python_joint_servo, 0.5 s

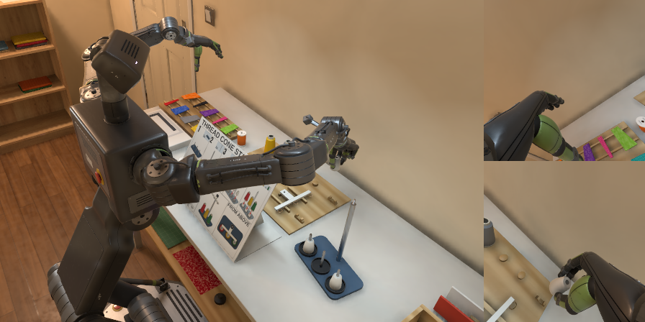R joints 108 40 -119 73 93 -43 26, 653 -260 175, 0 0 -100, 99 17 0, 24, tips 15 26 124, 24 65 126, 6 63 125, -10 43 56, -22 42 50. L joints 99 73 -76 104 71 -66 33, 543 370 330, 26 0 -96, -96 1 -26, 96, tips 15 12 123, 21 -106 124, 4 -106 125, -13 -107 122, -28 -104 102. Torso joints 451. Base. Camera -263 -927 1008, 48 63 -61, 81 -59 2
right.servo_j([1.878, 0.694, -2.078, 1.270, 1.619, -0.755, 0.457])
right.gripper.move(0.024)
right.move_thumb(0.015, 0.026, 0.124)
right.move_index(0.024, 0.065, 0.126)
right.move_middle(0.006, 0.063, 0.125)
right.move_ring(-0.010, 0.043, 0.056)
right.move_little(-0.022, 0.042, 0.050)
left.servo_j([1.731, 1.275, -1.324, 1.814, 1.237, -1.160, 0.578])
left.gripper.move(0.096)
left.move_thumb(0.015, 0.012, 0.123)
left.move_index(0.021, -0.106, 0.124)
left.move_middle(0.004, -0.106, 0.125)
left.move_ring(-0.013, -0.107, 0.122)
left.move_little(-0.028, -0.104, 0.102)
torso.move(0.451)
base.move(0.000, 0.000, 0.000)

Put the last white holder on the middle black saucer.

right.servo_j([1.876, 0.782, -2.037, 1.323, 1.676, -0.761, 0.280])
right.gripper.move(0.009)
right.move_thumb(0.016, 0.035, 0.122)
right.move_index(0.023, 0.060, 0.124)
right.move_middle(0.006, 0.059, 0.124)
right.move_ring(-0.010, 0.043, 0.055)
right.move_little(-0.021, 0.041, 0.051)
left.servo_j([1.731, 1.276, -1.324, 1.816, 1.236, -1.161, 0.579])
